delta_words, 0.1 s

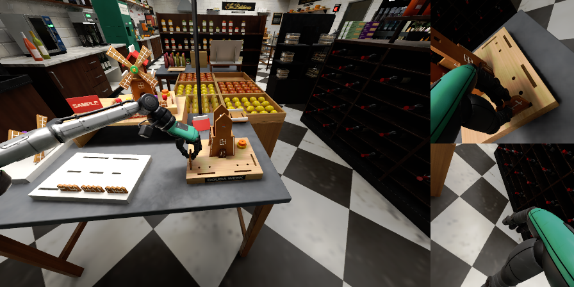R 470 156 152, 0 100 1, 56 -1 83, 96, tips 15 -12 123, 21 106 124, 4 106 125, -13 107 122, -28 104 102. L -86 370 384, 3 100 -1, -100 3 -8, 2, tips 15 -36 124, 24 -54 125, 6 -53 125, -10 -43 56, -22 -41 51. Base. Head -4 30. Camera 450, 1 63 78, 100 -1 0

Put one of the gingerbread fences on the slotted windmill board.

R right 0 L down 4 cw 1 tipleft 1 close 2t500490496i499504499m500505498r500500500l500500500 B500500500
